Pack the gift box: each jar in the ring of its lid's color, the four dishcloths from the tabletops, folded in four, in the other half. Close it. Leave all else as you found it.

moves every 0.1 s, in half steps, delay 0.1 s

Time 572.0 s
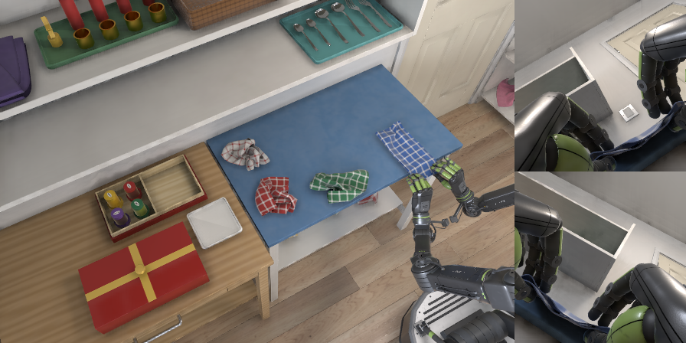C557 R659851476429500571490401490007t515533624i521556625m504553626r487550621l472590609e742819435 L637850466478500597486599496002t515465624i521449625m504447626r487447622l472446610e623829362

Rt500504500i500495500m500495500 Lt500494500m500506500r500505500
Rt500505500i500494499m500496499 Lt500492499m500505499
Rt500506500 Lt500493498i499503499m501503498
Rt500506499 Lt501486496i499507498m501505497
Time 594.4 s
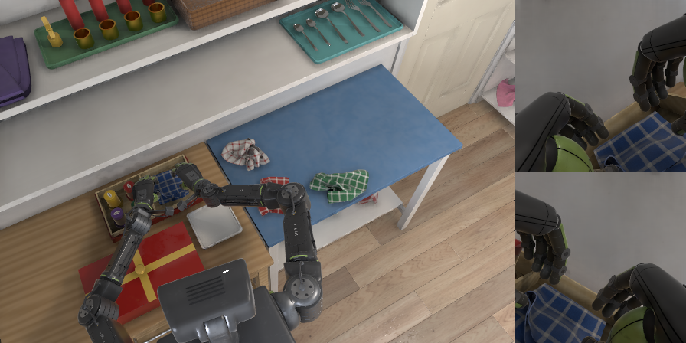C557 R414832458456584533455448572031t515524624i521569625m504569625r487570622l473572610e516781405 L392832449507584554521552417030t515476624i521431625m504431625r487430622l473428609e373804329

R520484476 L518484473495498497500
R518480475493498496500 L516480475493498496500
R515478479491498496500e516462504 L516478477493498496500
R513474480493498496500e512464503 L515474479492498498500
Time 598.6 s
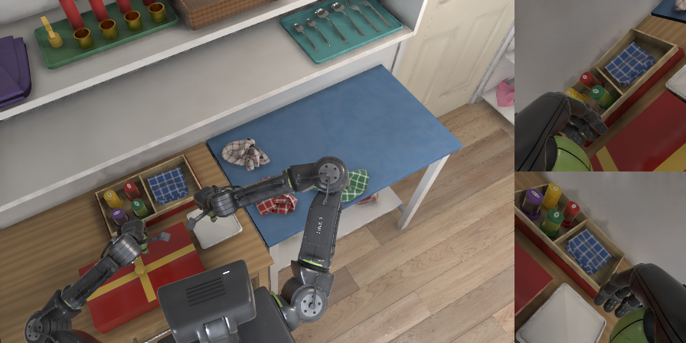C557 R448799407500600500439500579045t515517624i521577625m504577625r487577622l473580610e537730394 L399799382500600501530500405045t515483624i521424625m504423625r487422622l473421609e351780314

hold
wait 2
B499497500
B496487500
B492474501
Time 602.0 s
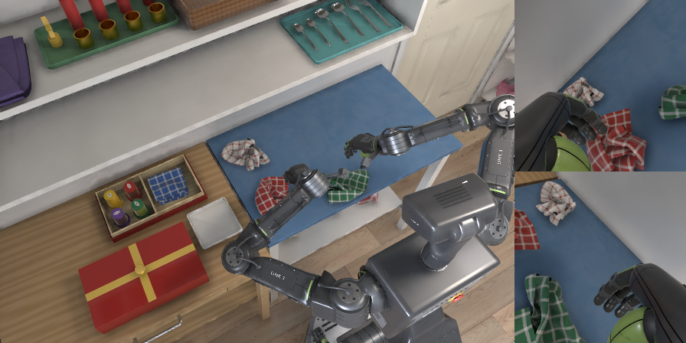C557 R572799454500600500438500579045t515517624i521577625m504577625r487577622l473580610e661729442 L524799428500600500531500405045t515483624i521424625m504423625r487422622l473421609e476780360

B499457500
B499464500
B499472500
B500480500
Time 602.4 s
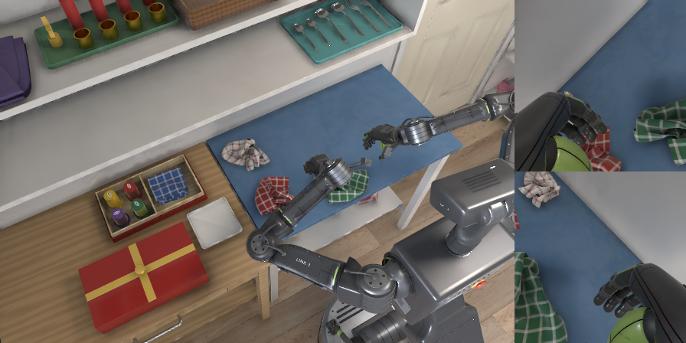C557 R591799463500600500438500579045t515517624i521577625m504577625r487577622l473580610e678729450 L542799437500600500531500405045t515483624i521424625m504423625r487422622l473421609e493780368

B500488500
hold
hold
Lt500498500i500501500m500501500r500501500l500501500
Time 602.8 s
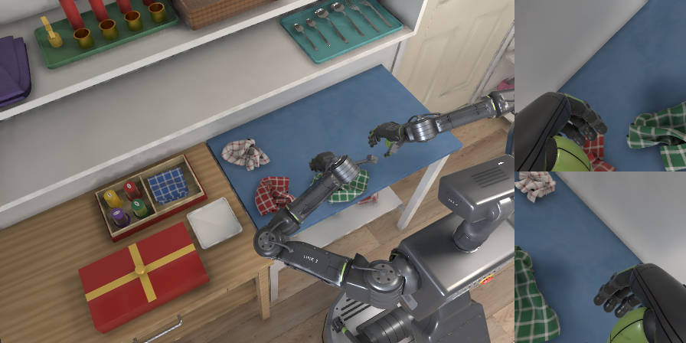C557 R594799465500600500438500579045t515517624i521577625m504577625r487577622l473580610e682729453 L545799439500600500531500405045t515483624i521424625m504423625r487422622l473421609e498780370

L500502498502508499500t500496500r500503500l500502500
L500506502506518499500t501491499i499503500m500502500
L498510501509526498500t500498500i500501500m500501500
L496514501511530496500t500494499i500504500m500502500
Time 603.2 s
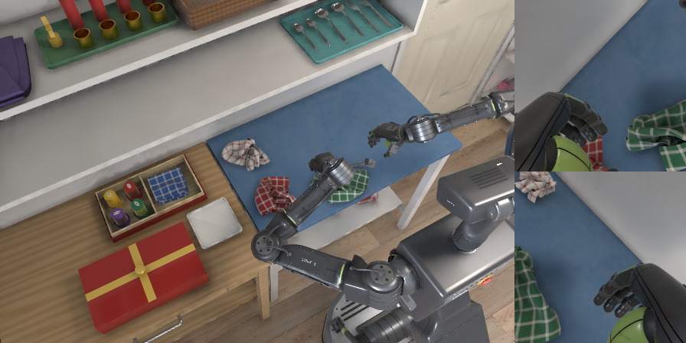C557 R594799465500600500438500579045t515517624i521577625m504577625r487577622l473580610e683729453 L545800439501600502525502403040t515480624i521425625m504424625r487424622l473423609e497781368

L493514503511532496500t499503500i500500501m500501500
L493514503511534496500
L493514503511534496500t500504501i500498500
L493516503511532496500
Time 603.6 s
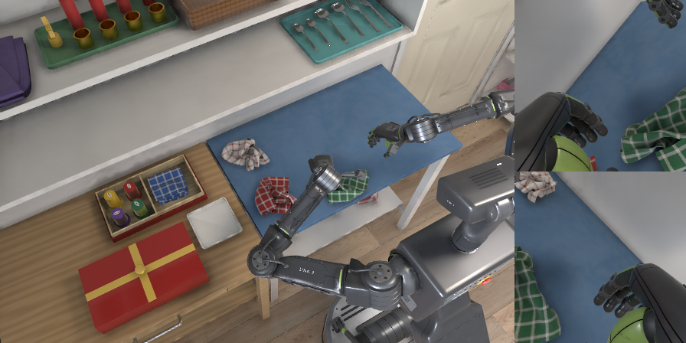C557 R594799465500600500438500579045t515517624i521577625m504577625r487577622l473580610e683729453 L543804440505599510498510401038t515479624i521426626m504426625r487425622l473423609e494785359

L495516503511532496500
L495516503511534496500
L493514503511534496500
L493516503511532496500
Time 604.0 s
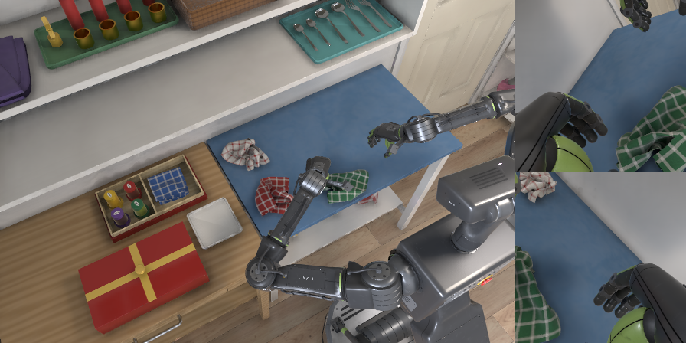C557 R594799465500600500438500579045t515517624i521577625m504577625r487577622l473580610e683729453 L542807442510598516474518405040t515481625i521425625m504426625r487425622l473423609e493788351

L495516503511532496500
L495516503511532496500
L497514503511532496500
L497514503511532496500
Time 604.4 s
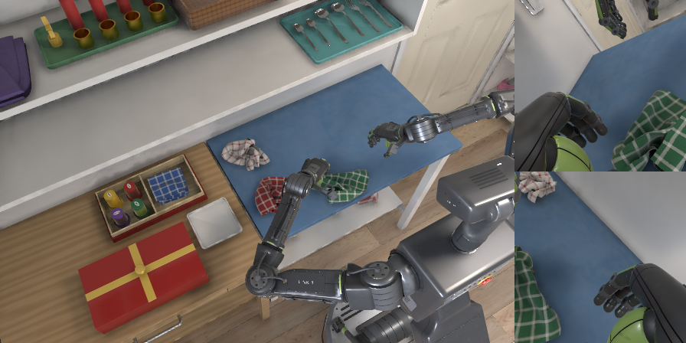C557 R594799465500600500438500579045t515517624i521577625m504577625r487577622l473580610e683729453 L541811443517597520456525414040t515480625i521425625m504426625r487425622l473423609e493791347

L498516501511534496500
L498516501511534498500
L500516502511534498500
L501518502511534496500
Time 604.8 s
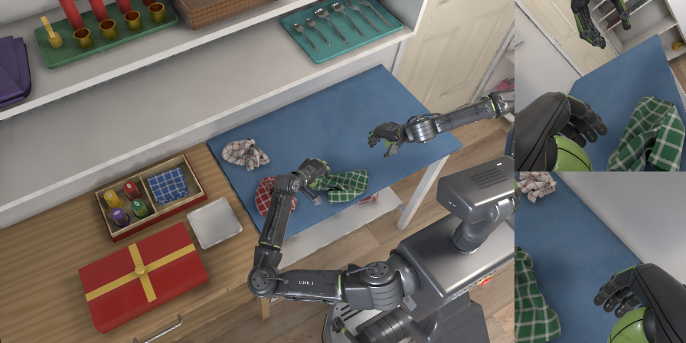C557 R594799465500600500438500579045t515517624i521577625m504577625r487577622l473580610e683729453 L541814444525594523435534432040t515480625i521425625m504426625r487425622l473423609e494795347

L501528502510532492500
L505540503509530488500
L510550500510530484500
L515552499508530483500e527536525
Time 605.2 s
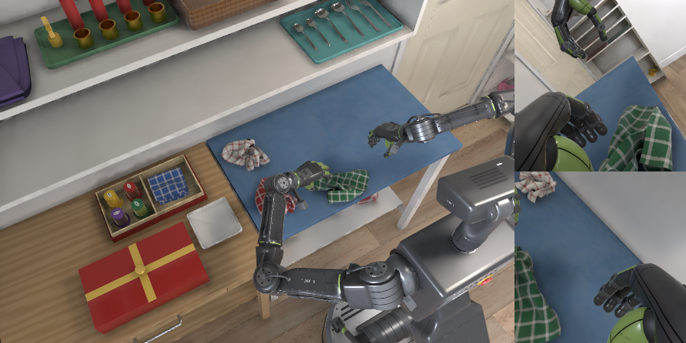C557 R594799465500600500438500579045t515517624i521577625m504577625r487577622l473580610e683729453 L542822444537590522424543452040t515480625i521425625m504426625r487425622l473423609e498801351

L519552498508530483500e528532529
L521550497508528483500
L522548495508526485500
L517538496507522487500
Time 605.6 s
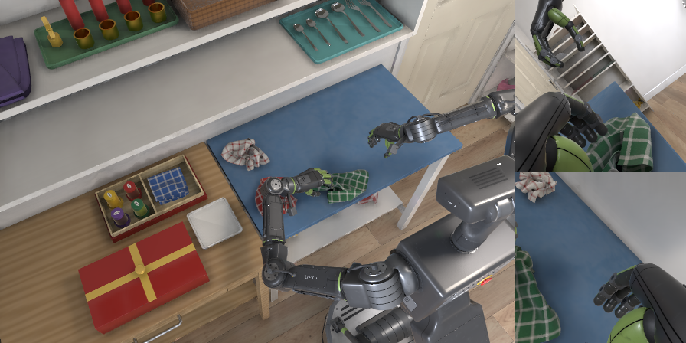C557 R594799465500600500438500579045t515517624i521577625m504577625r487577622l473580610e683729453 L546833444553583518422556472040t515480625i521425625m504426625r487425622l473423609e504809357

L513528499504516491500
L509518498503512495500
L505508497
hold
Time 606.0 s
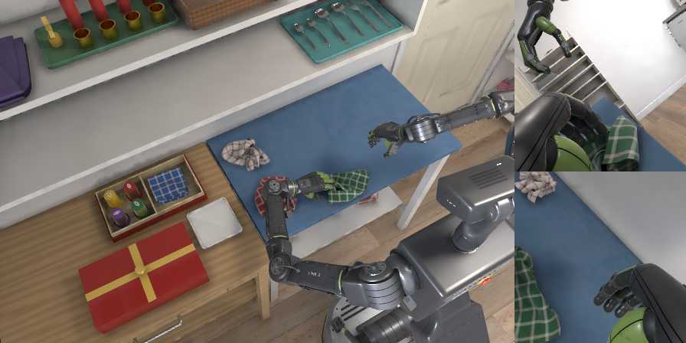C557 R594799465500600500438500579045t515517624i521577625m504577625r487577622l473580610e683729453 L549838444560578514423562483040t515480625i521425625m504426625r487425622l473423609e509812363

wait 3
L502498500
L501500502
hold
hold
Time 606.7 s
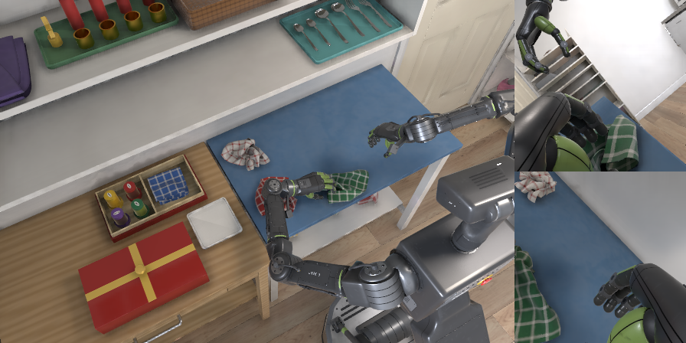C557 R594799465500600500438500579045t515517624i521577625m504577625r487577622l473580610e683729453 L549839444560579514423562483040t515480625i521425625m504426625r487425622l473423609e510813363

hold
L502498499500502500500
L506500499500504500500
L510502500500506500500
L512504501500508500500
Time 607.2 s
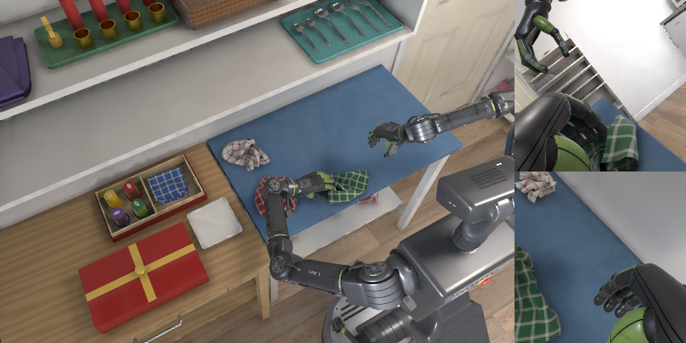C557 R594799465500600500438500579045t515517624i521577625m504577625r487577622l473580610e683729453 L549839444560579513423562484040t515480625i521425625m504426625r487425622l473423609e510813364

L512504501500508500500
L512502503500506500500
L510502500500506500500
L510502500
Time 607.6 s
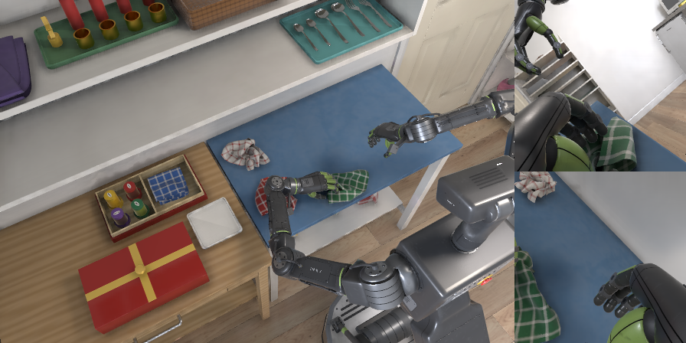C557 R594799465500600500438500579045t515517624i521577625m504577625r487577622l473580610e683729453 L552840445561579510422562488040t515480625i521425625m504426625r487425622l473423609e512813368

L512500501500504500500
L514498501
L513498499502502500500
L513498499500502500500
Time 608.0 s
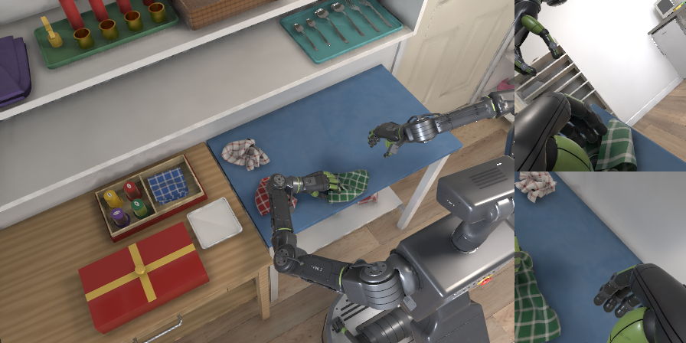C557 R594799465500600500438500579045t515517624i521577625m504577625r487577622l473580610e683729453 L554841445561579508422562490040t515480625i521425625m504426625r487425622l473423609e513813370

L513498499500502500500
L512498501500502500500
L512498501500502500500
L513498499500502500500
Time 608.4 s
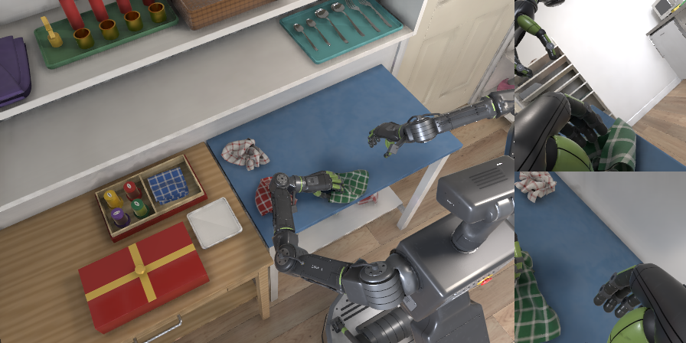C557 R594799465500600500438500579045t515517624i521577625m504577625r487577622l473580610e683729453 L557841445562579507422562491040t515480625i521425625m504426625r487425622l473423609e514813370

L513498499500502500500
L513498499500502500500
L512496501500502500500
L510496500502502500500
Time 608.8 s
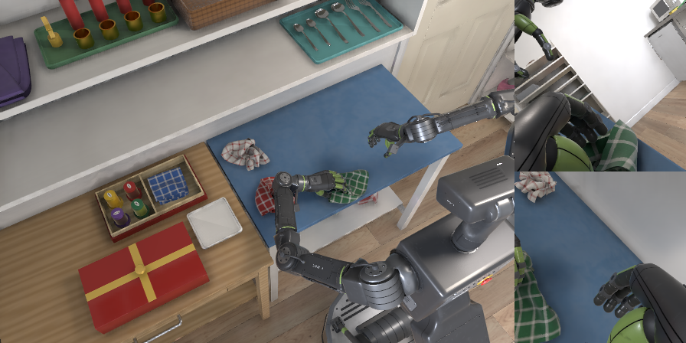C557 R594799465500600500438500579045t515517624i521577625m504577625r487577622l473580610e683729453 L559841445562579506422562492040t515480625i521425625m504426625r487425622l473423609e515814371

L506498499
hold
hold
hold
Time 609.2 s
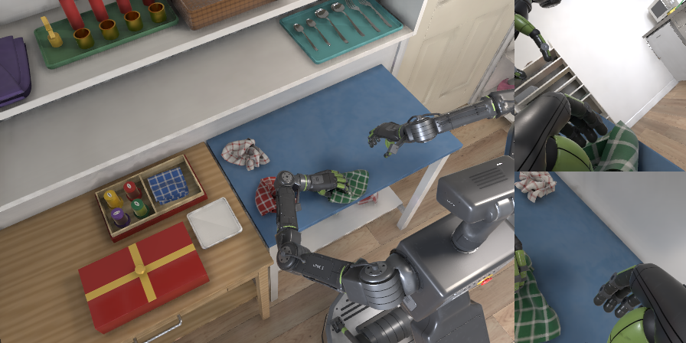C557 R594799465500600500438500579045t515517624i521577625m504577625r487577622l473580610e683729453 L560841446562579506422562493040t515480625i521425625m504426625r487425622l473423609e516814372

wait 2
L499498498t500494500i500505500m500505500r500505500l500505500
L497498497
L497500497i500505500r500505500l500505500
L497500497t500495500i500505500m500505500r500506500l500505500
L497500497t500496500i500505500l500505500
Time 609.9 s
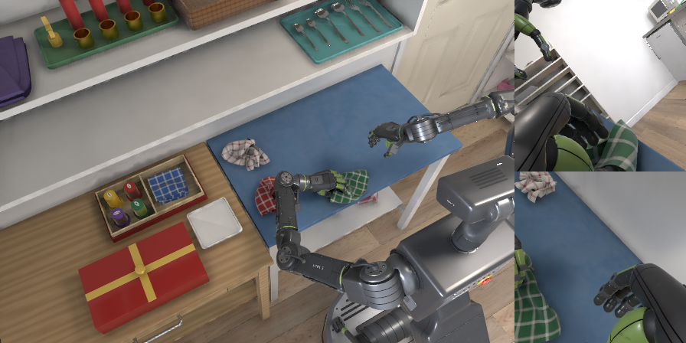C557 R594799465500600500438500579045t515517624i521577625m504577625r487577622l473580610e683729453 L560841446562579506422562493029t515475625i521430625m504430625r487430622l472428609e516814372

L496500499t500496500i500505500m500505500r500506500l500505500
L496500499t500495500i500505500m500505500r500506500l500505500
L496498499i500505500m500505500r500506500l500505500
L497498497t500496500i500505500m500505500r500506500l500505500
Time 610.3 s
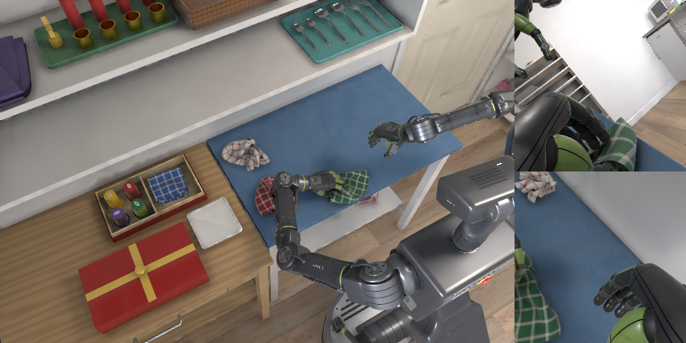C557 R594799465500600500438500579045t515517624i521577625m504577625r487577622l473580610e683729453 L559842446562579506422562493018t515470625i521437625m504437625r487438622l472434609e516814372

L497500497t500495500i500505500m500505500r500506500l500505500
L497500497t500495500i500505500m500505500r500506500l500505500
L496500499t500495500i500505500m500505500r500506500l500505500
Lt500495500i500506500m500505500r500506500l500505500
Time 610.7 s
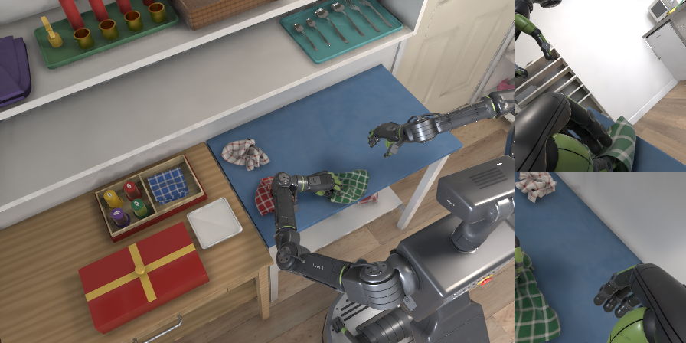C557 R594799465500600500438500579045t515517624i521577625m504577625r487577622l473580610e683729453 L558842445562579506422562493006t515464625i521443626m504443625r487445622l472441609e515813372

L499500498t500495500i500506500m500505500r500506500l500505500
L497500497t500495500i500506500m500505500r500506499l500505500
Lt499494500i500507499m500505500l501505500
L499498498t500492499m500506500l501505500
